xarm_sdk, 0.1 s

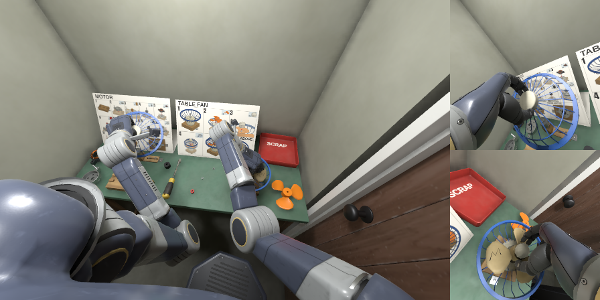R 498 34 145, 0 0 -100, 9 -100 0, 44, tips 15 17 124, 24 76 125, 6 76 125, -10 41 66, -22 39 60. L 436 499 290, 42 34 -84, -58 -62 -54, 37, tips 14 -21 124, 23 -74 125, 5 -72 126, -10 -43 56, -22 -42 51. Base. Camera 106 24 739, 60 18 -78, 29 -96 0
right.set_servo_cartesian([497.6, 33.8, 145.0, 179.9, -0.1, 5.2])
right.set_gripper_position(388)
right.move_thumb(15.1, 17.4, 124.2)
right.move_index(23.7, 76.3, 125.3)
right.move_middle(6.1, 76.3, 125.0)
right.move_ring(-10.1, 40.5, 66.3)
right.move_little(-21.8, 38.9, 59.9)
left.set_servo_cartesian([436.4, 499.3, 290.1, -147.5, -3.5, -45.2])
left.set_gripper_position(332)
left.move_thumb(14.2, -21.0, 124.1)
left.move_index(22.5, -74.4, 125.2)
left.move_middle(5.1, -72.5, 125.5)
left.move_ring(-10.3, -42.7, 56.0)
left.move_little(-22.0, -42.0, 50.7)
base.move(0.0, 0.0, 0.0)

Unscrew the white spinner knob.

right.set_servo_cartesian([497.8, 33.5, 145.1, 179.9, -0.1, 5.3])
right.set_gripper_position(375)
right.move_thumb(15.2, 20.3, 124.2)
right.move_index(23.7, 73.8, 125.3)
right.move_middle(6.1, 73.8, 125.0)
right.move_ring(-10.1, 40.8, 66.2)
right.move_little(-21.4, 39.6, 59.4)
left.set_servo_cartesian([436.5, 499.1, 290.4, -147.5, -3.5, -45.2])
left.set_gripper_position(198)
left.move_thumb(18.6, -62.4, 107.6)
left.move_index(20.4, -49.8, 117.5)
left.move_middle(5.2, -49.5, 116.3)
left.move_ring(-10.4, -43.0, 55.9)
left.move_little(-21.5, -41.6, 50.9)
